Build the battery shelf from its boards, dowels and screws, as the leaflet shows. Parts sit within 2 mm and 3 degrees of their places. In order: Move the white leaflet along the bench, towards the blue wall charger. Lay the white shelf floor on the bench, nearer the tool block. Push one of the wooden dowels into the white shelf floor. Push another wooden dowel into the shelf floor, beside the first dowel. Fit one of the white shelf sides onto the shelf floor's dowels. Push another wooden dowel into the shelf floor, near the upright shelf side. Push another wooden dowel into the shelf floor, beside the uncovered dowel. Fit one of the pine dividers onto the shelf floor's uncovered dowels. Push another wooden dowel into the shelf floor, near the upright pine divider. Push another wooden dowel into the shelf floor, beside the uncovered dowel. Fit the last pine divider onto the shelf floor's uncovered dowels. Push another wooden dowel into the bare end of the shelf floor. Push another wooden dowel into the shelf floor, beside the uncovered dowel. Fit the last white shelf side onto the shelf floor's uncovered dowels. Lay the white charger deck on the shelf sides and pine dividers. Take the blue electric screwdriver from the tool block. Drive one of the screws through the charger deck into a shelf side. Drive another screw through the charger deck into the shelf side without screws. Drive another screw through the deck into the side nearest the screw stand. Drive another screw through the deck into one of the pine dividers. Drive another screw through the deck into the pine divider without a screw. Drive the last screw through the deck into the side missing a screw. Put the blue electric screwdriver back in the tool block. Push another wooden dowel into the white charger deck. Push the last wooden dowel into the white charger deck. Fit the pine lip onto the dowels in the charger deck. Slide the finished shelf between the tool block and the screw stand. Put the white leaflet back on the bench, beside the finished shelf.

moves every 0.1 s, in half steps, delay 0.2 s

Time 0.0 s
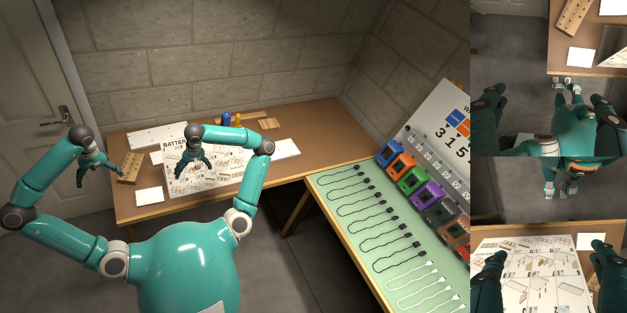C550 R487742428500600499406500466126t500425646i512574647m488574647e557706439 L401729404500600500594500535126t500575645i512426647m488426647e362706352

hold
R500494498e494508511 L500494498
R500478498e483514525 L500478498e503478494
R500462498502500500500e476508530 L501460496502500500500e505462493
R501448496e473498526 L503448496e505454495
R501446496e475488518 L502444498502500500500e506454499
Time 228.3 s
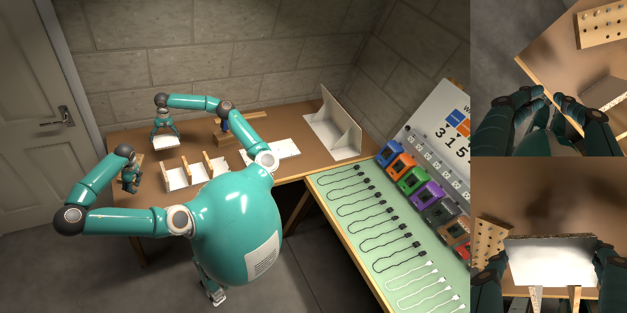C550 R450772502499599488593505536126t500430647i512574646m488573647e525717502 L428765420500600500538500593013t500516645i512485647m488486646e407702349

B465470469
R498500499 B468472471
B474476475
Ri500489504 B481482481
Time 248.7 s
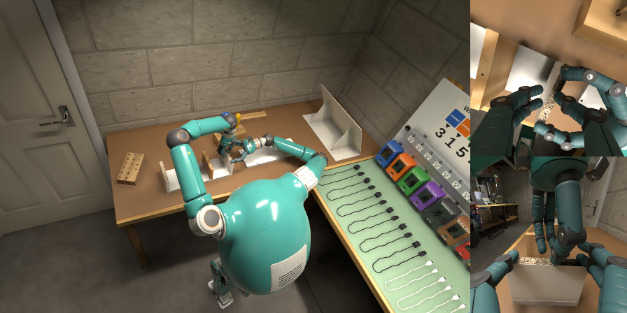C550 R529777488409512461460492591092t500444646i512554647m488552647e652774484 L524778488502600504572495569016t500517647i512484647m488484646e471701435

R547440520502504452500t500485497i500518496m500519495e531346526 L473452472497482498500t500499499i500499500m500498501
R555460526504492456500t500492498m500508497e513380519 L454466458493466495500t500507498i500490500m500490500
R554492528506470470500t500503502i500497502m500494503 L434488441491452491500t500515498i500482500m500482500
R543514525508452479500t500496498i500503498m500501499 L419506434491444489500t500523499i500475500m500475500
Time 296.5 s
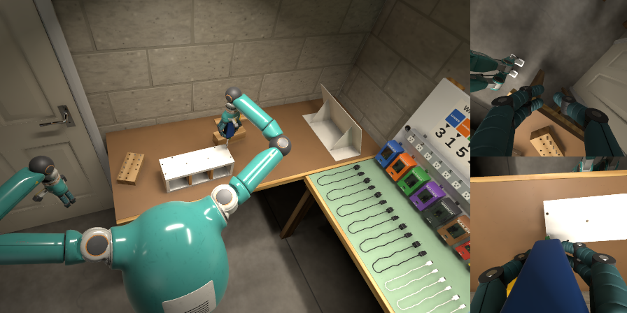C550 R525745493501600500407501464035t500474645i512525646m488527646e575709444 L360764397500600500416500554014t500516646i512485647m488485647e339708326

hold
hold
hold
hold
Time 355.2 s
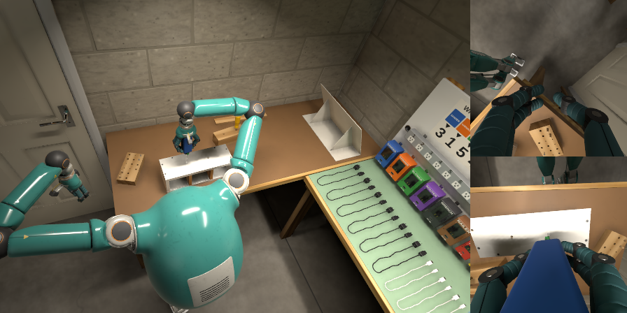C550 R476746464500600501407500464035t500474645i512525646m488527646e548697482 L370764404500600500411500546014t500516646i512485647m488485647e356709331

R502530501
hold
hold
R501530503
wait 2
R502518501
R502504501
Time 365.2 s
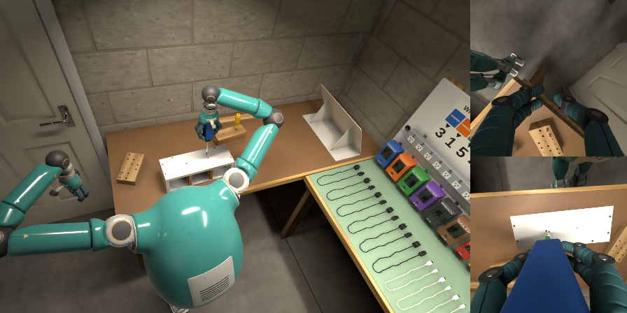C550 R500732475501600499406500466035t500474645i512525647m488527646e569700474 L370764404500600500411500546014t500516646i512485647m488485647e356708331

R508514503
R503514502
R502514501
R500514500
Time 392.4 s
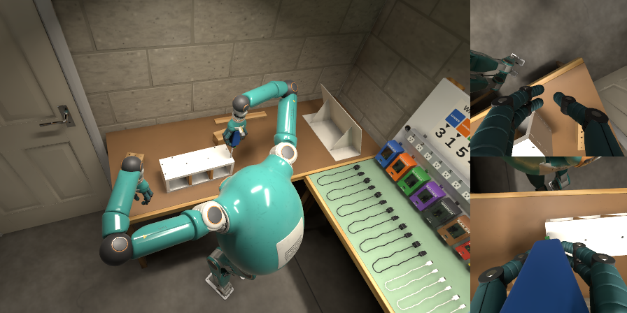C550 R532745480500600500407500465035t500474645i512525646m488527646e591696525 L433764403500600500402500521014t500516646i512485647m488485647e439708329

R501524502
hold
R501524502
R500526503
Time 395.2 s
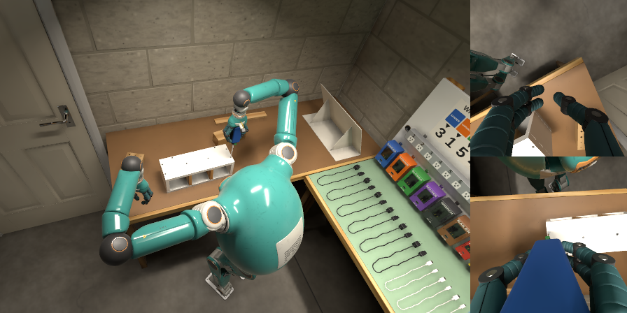C550 R532739480501600499406500466035t500474645i512525647m488527646e592693523 L433764404500600500402500521014t500516646i512485647m488485647e439708329

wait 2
R497500500
hold
R500500500
hold
R500500500
R500498506500508500500
R497498515500524500500
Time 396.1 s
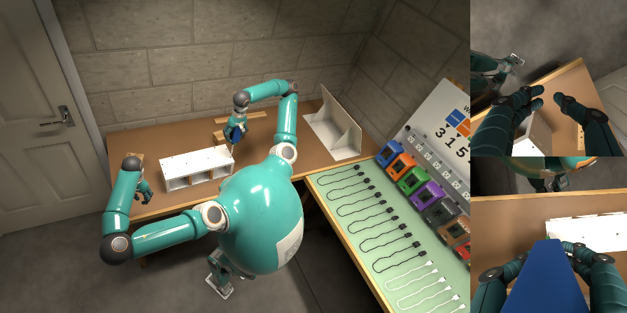C550 R532740480501600499406500466035t500474645i512525647m488527646e592694523 L433764404500600500402500521014t500516646i512485647m488485647e439708329

R495496525500540500500
R493498535500552500500
R491498539500558500500
R492498540500562500500e516498497
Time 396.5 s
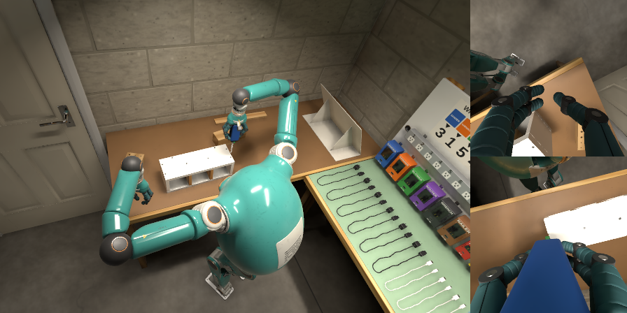C550 R531739485500600499400500493035t500474645i512525647m488527646e594694524 L433764404500600500402500521014t500516646i512485647m488485647e439708329

R494498539500562500500e517496496
R494498539501560502500
R492500540501562502500
R492498540500562500500
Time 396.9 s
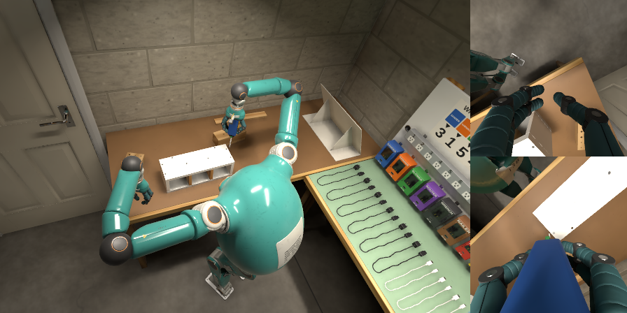C550 R530739493500600498406501533035t500474645i512525647m488527646e596694523 L433764404500600500402500521014t500516646i512485647m488485647e439708329

R492498540500562500500
R492498538500560500500
R492500538502560499500
R494500539503560500500e503496497
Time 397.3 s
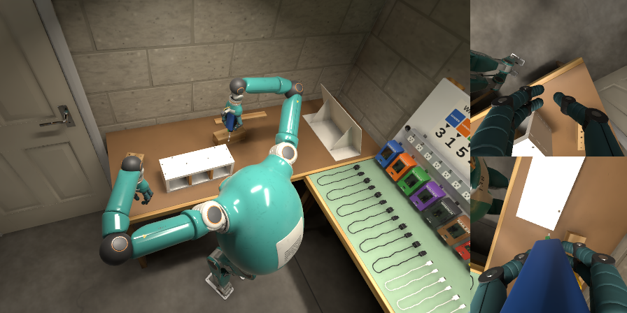C550 R528739502499600499430501572035t500474645i512525647m488527646e598695523 L433764404500600500402500521014t500516646i512485647m488485647e439708329

R492502538501560502500e505494496
R494506536501562502500
R494512536500562500500
R494516534500560500500
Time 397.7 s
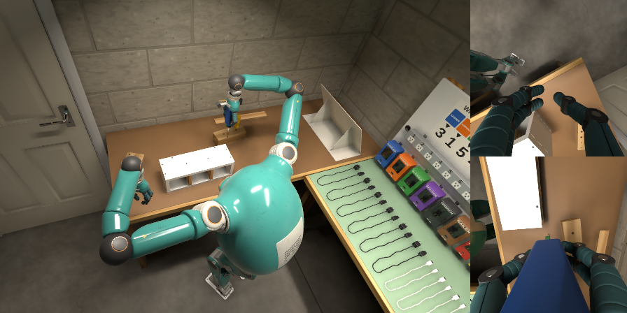C550 R526740511499600500475500597035t500474645i512525647m488527646e599695523 L433764404500600500402500521014t500516646i512485647m488485647e439708329

R493520532501560502500
R494522531501562502500
R496522532501562502500
R496520532500560500500e500500500
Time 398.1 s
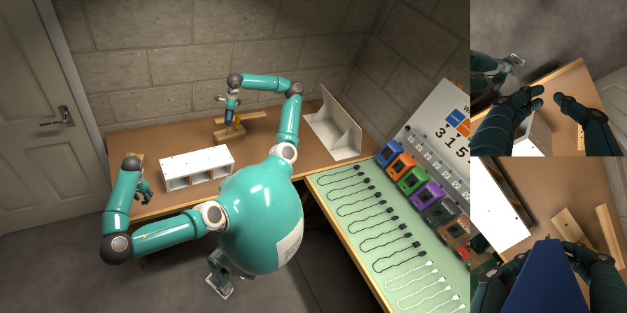C550 R524745518499600500521500598035t500474645i512525647m488527646e599697524 L433764404500600500402500521014t500516646i512485647m488485647e439708329

R493520532500560500500e497498500
R493520532501560502500e497504503
R493520532501560502500e495506504
R496520532500560500500e494502502
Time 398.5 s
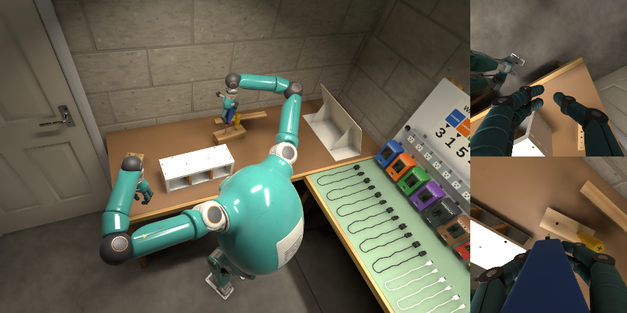C550 R523749525499600500562500578035t500474645i512525647m488527646e598697525 L433764404500600500402500521014t500516646i512485647m488485647e439708329

R496518527500552500500e493500501
R495512519501538502500
R496506511501522502500
hold
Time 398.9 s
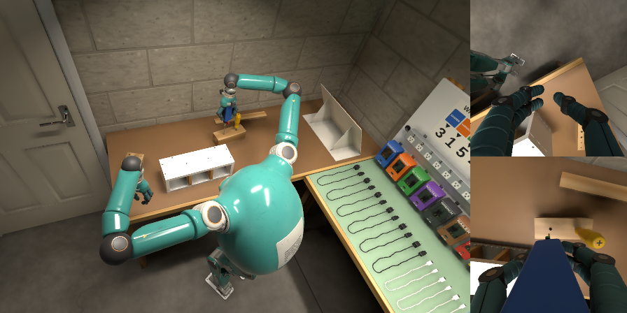C550 R522754531499600501587500549035t500474645i512525647m488527646e597698525 L433765404500600500402500521014t500516646i512485647m488485647e439708329

R500500500500502500500
hold
hold
hold
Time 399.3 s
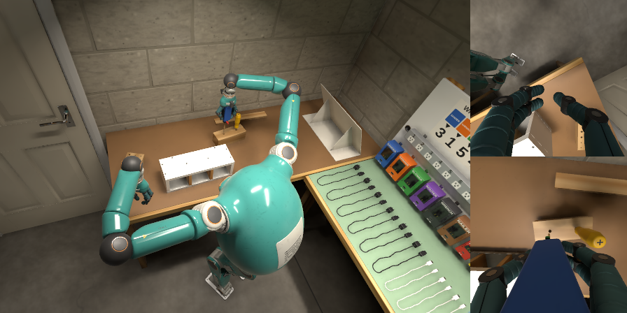C550 R522754532499600501589500546035t500474645i512525647m488527646e597698525 L433764404500600500402500521014t500516646i512485647m488485647e439708329

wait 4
R502496499
hold
hold
hold
R501502504
R502506509
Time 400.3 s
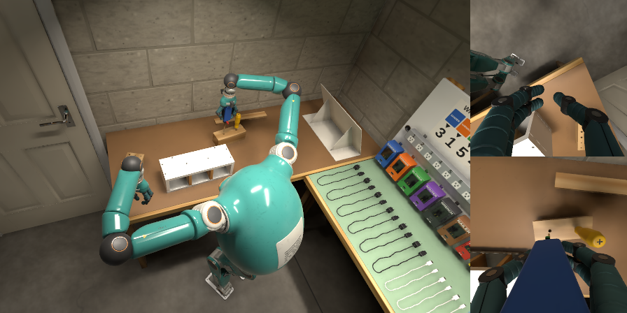C550 R522754532499600501589500546035t500474645i512525647m488527646e597698525 L433764404500600500402500521014t500516646i512485647m488485647e439708329

R502510509
R502510506
R501512504
R501514502
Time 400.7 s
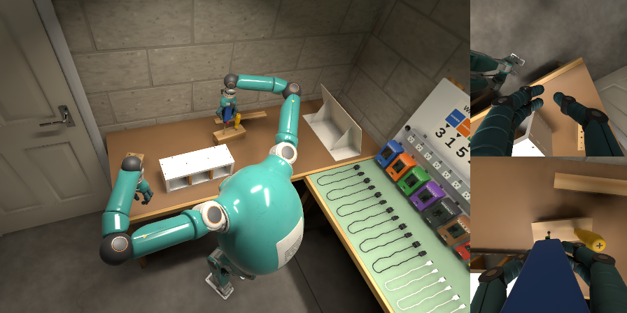C550 R522756533499600501589501546035t500474645i512525647m488527646e597699525 L433764404500600500402500521014t500516646i512485647m488485647e439708329

R500518500
R500516500
R500510500
R502502499
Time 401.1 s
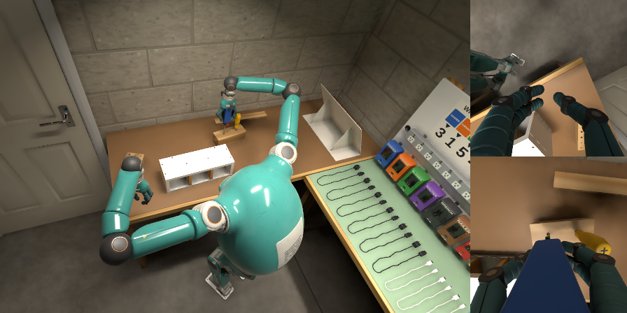C550 R522760534499600501589501546035t500474645i512525647m488527646e597700526 L433764404500600500402500521014t500516646i512485647m488485647e439708329

hold
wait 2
R500512500
R500526500
R500544500
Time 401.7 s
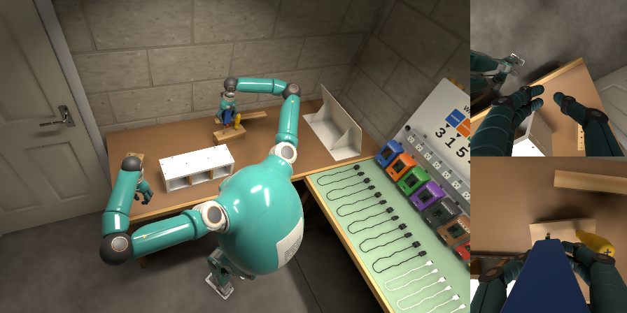C550 R522760533499600501589501546035t500474645i512525646m488527646e597700526 L433764404500600500402500521014t500516646i512485647m488485647e439708329

R501560502
R500548503
R503528500500500500500
R502520499
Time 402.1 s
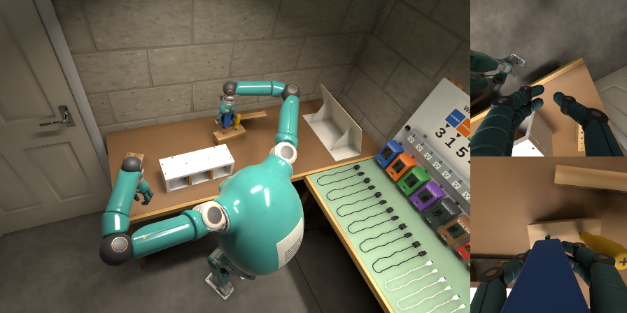C550 R522768533499600501589500546035t500474645i512525647m488527646e597703527 L433765404500600500402500521014t500516646i512485647m488485647e439709329

R502516499e497498500
R500510500
hold
hold
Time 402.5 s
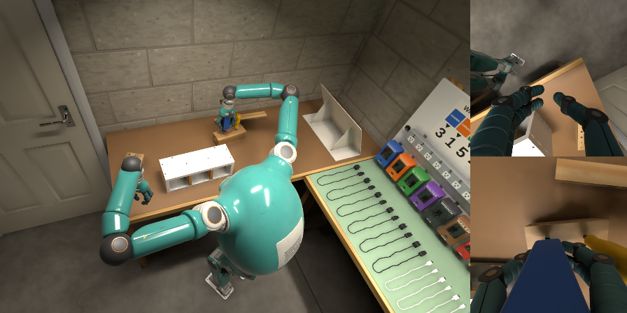C550 R522773533499600501589501546035t500474645i512525647m488527646e596704528 L433764404500600500402500521014t500516646i512485647m488485647e439708329

hold
Rt500519494i500485496m500485496
Rt500499500i500499500m500499500
Rt500499500i500501500m500501500
Rt500498500i500503500m500503500
R500500500t500498500i500504500m500504500
Rt500493500i500509500m500508500
Rt500489500i500510500m500511500
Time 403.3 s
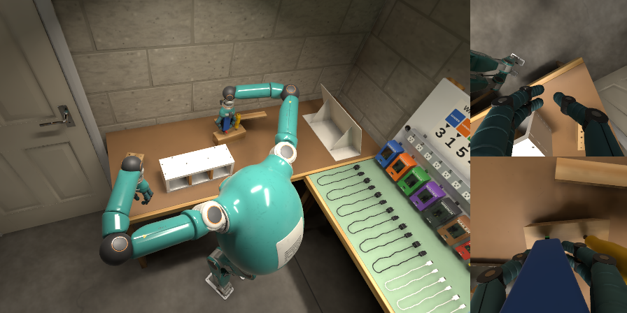C550 R522773533499600501589500546040t500471645i512527647m488529647e596704528 L433764404500600500402500521014t500516646i512485647m488485647e439708329

Rt500492500
Rm500504500
hold
R500492500 L492504509500508500500
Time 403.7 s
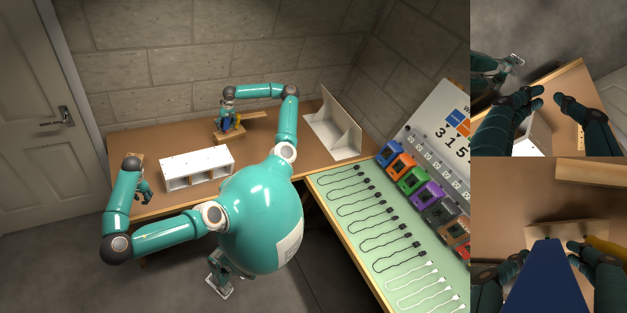C550 R522773533499600501589500546060t500461645i512537647m488539647e596704528 L433764404500600500402500521014t500516646i512485647m488485647e439708329

R500476500 L479510528500524500500
R500454500m500499500 L465518545499540498500
R500436500 L454526560497552500500
R498418501 L448528569497560500500
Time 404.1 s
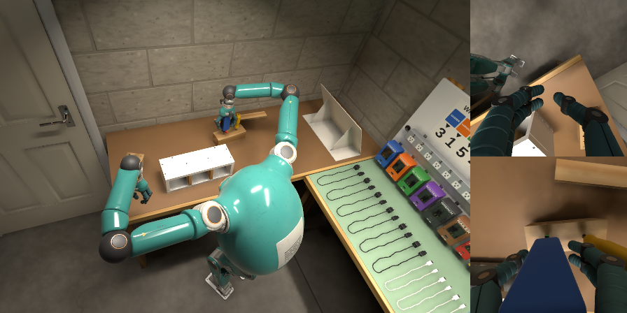C550 R523770533499600501589500546060t500461645i512538647m488539647e597702527 L430766407500600500406500533014t500516646i512485647m488485647e436706335

R498408501 L448528569497562500500
R504408507500494500500e497472487 L447528568497562500500e479492580
R511418522500484500500e501476489 L446528569498562501500e482496581
R520442536499468498500i500499500m500499500 L447526571498562501500e483506582
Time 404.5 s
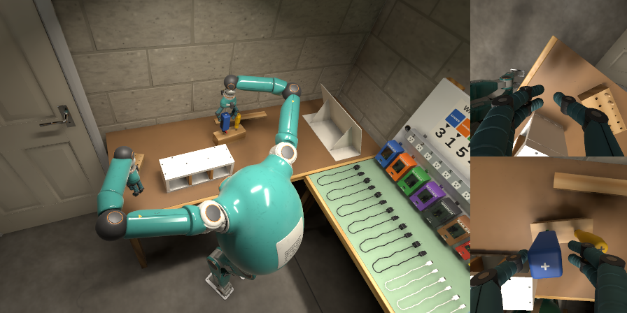C550 R523752534499600501589501547060t500461645i512538647m488539647e597697525 L419772422501600497429503570014t500516646i512485647m488485647e430704353

R523472543500450497500 L447530571498562501500e486512583
R523496543500440497500 L447532571498562501500
R518496537500436500500 L447524571500562503500
R517500533500436500500 L450530565500562503500
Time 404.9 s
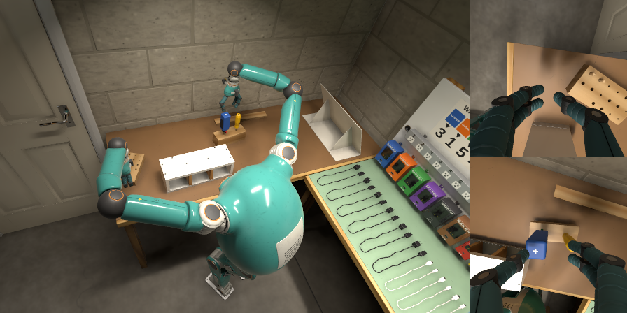C550 R527742541499600500572500570060t500461645i512538647m488538647e599697525 L407779437499600495467505594014t500516646i512485647m488485647e427707371

R517500533502434499500 L451532562500560503500
R517500533502434499500 L463534546500552503500
R517502533500436497500e503502500 L484534524500538503500
R517500533499436498500 L495524507500522503500
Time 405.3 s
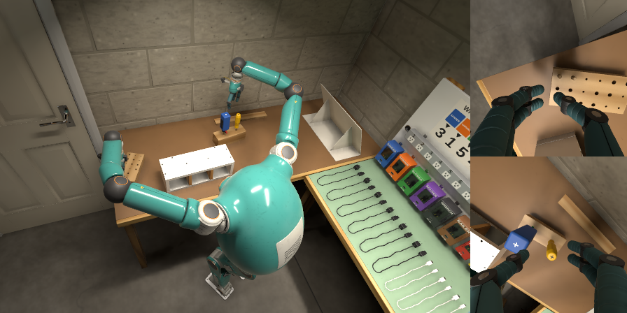C550 R530742549499600500531500595060t500461645i512537647m488538647e600700526 L397785450496600495511505599014t500516646i512485647m488485647e426714386

R517500533500436500500 L500512500500510503500
R517506533502434499500 L500504500
R516510531502436499500
R516512528499436498500
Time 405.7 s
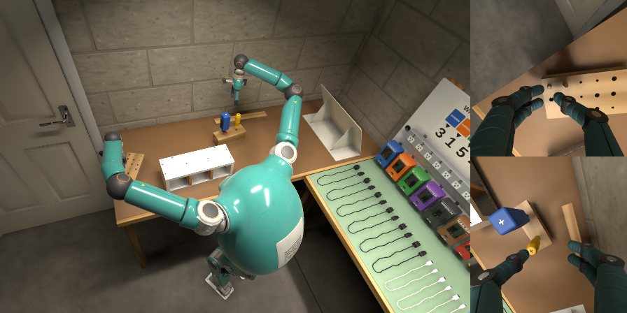C550 R534742556499600500483500599060t500461645i512537647m488538647e600701526 L395790452494600495526506596014t500516646i512485647m488485647e426716387

R516516528499436498500
R516518528500434500500e504506502
R514518530500434500500
R513520528502434499500
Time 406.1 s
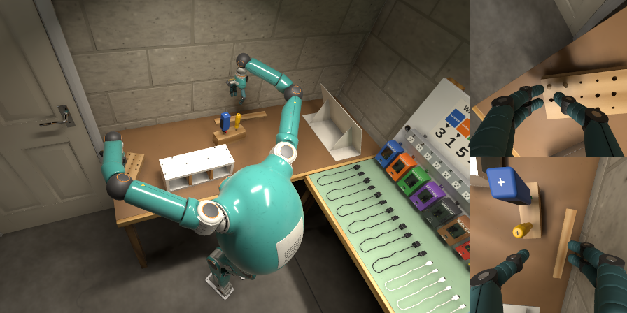C550 R537744561500600499444501583060t500461645i512537647m488538647e600703527 L395790452494600495526506596014t500516646i512485647m488485647e426716387

R515524527500436497500
R513524525500436500500
R510526521500434500500
R509528516500434500500
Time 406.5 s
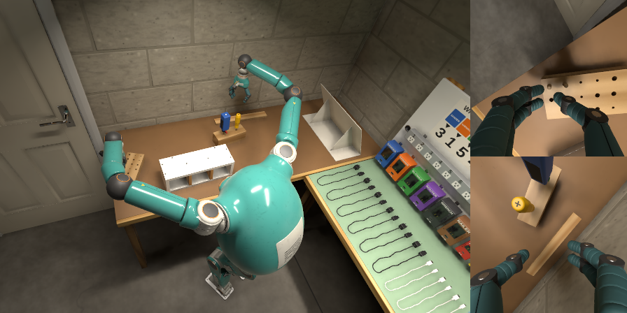C550 R541749568500600499409500542060t500461645i512537647m488538647e601706528 L395790452494600495526506596014t500516646i512485647m488485647e426716387

R507530515500434500500e504508502
R509532514502436499500e504506502
R509532514502436499500e501508504
R509534514499436498500
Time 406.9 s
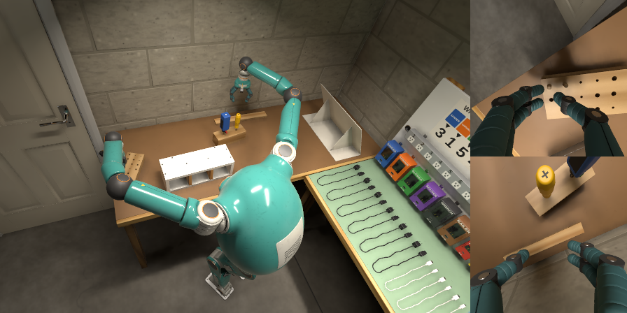C550 R542756572500600499400500494060t500461645i512537647m488538647e602708529 L395789452494600495526506596014t500516646i512485647m488485647e426716387

R507532515500436500500
R507534515500434500500
R507534515500434500500
R506532513499436498500
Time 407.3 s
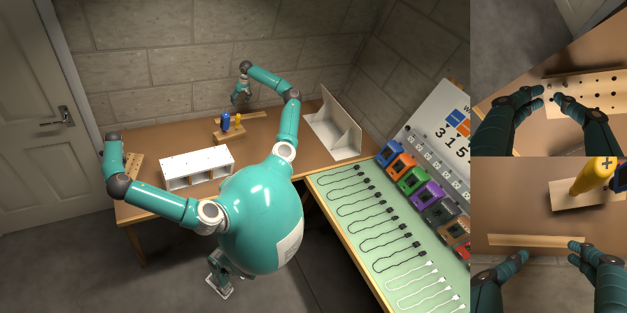C550 R544763575500600500414500449060t500461645i512537647m488538647e602712530 L395790452494600495526506596014t500516646i512485647m488485647e426716387

R506532513499436498500
R509534514500436500500e501508502
R509534514500434500500e501506502
R507534515500436500500
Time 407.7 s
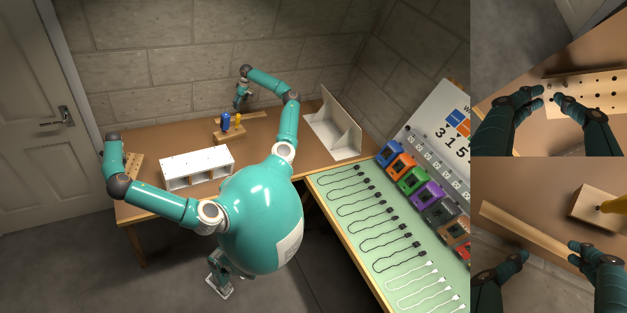C550 R545769578500600499443500418060t500461645i512537647m488538647e602714530 L395789452494600495526506596014t500516646i512485647m488485647e426716387

R509540516500436500500
R512552521500436500500
R515564527500436500500
R515562527500444500500
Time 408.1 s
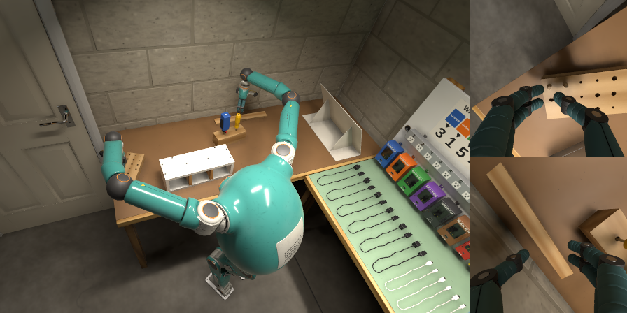C550 R547779582500600500494500400060t500461645i512537647m488538647e602718531 L395790452494600495526506596014t500516646i512485647m488485647e426716387

R511548522500458500500
R506530513502474499500
hold
hold
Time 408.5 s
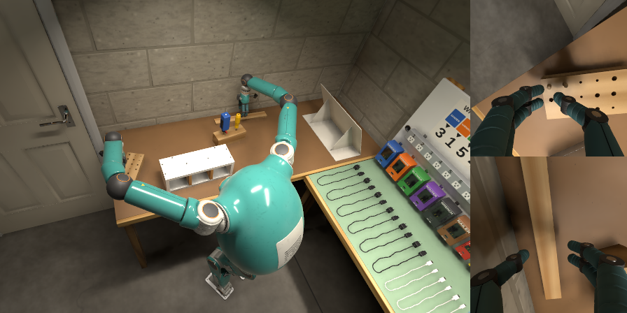C550 R550790587500600499531499405060t500461645i512537647m488538647e600723533 L395790452494600495526506596014t500516646i512485647m488485647e426716387

hold
hold
L499514498
R500500500 L499528498
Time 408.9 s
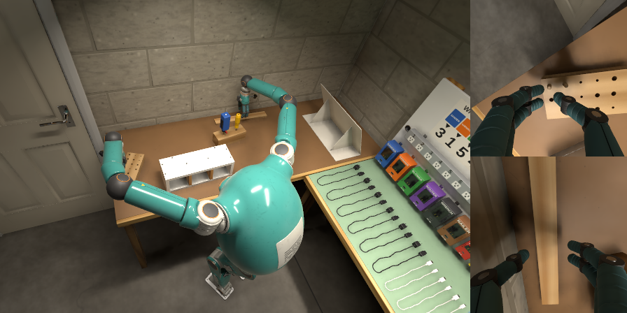C550 R550791587500600500532500405060t500461645i512537647m488538647e600723533 L395789452494600495526506596014t500516646i512485647m488485647e426716387

L499530498
L500524500
L500512500
L500504500
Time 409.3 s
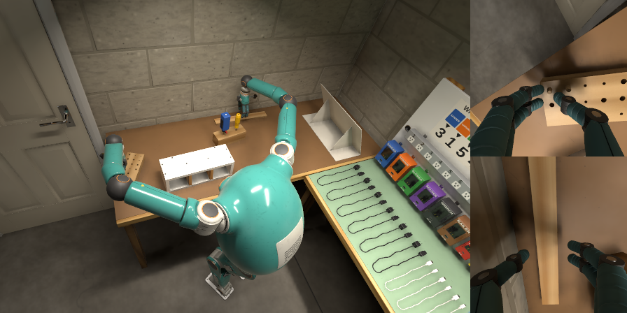C550 R550791587500600500532500405060t500461645i512537647m488538647e600723533 L395795452494600495526506596014t500516646i512485647m488485647e425718388

Lt500501500
hold
hold
hold
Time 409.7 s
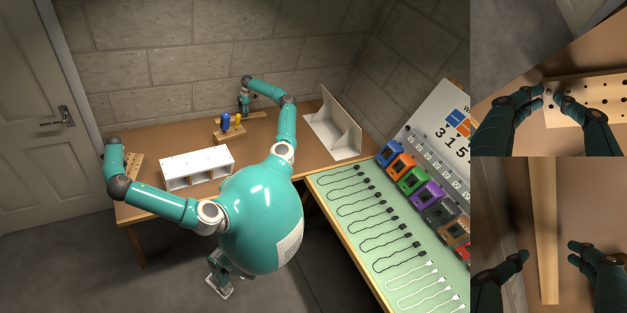C550 R550791587500600500532500405060t500461645i512537647m488538647e600723533 L395795452494600496526506596013t500515645i512485647m488485647e425718388

L499498498
L499496498t500502501
hold
L500500500t500501500
L500502500t500499500
